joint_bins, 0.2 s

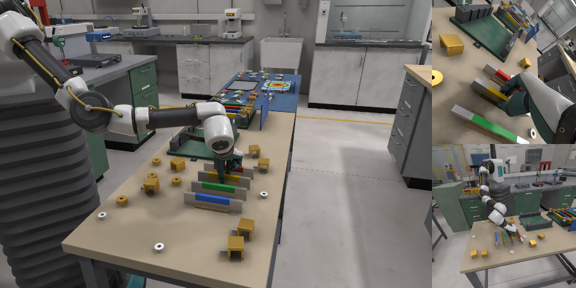R joints 28 37 58 66 -75 -68, 489 -461 878, 0 0 -100, 71 71 0, 5, tips 15 37 124, 24 56 125, 6 56 126, -10 40 61, -21 40 55. Torso joints 459. Base. Camera 90 -1168 1381, 42 80 -43, 88 -47 -1

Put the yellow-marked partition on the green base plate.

124 133 142 131 124 138 0 128 128 128 128 128 128 128 128 128 128 128 127 127 127 127 128 128 128 128
